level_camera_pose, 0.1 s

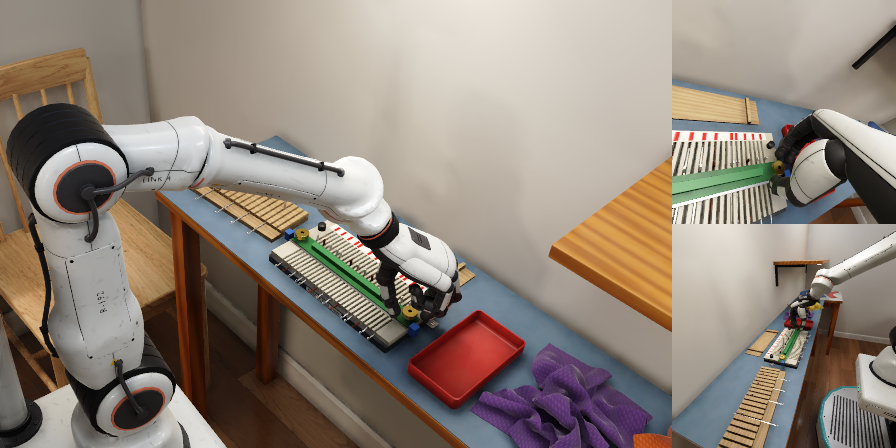R 199 880 892, 0 100 0, 99 0 11, 31, tips 22 41 176, 34 92 178, 9 93 178, -14 57 94, -30 56 85. Base. Camera 936, 5 62 78, 100 -8 0
R550720473500600500599500511031t500500500i500500500m500500500r500500500l500500500 B500500500

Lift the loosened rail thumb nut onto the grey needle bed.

R550721473500600500599500511031i500501500
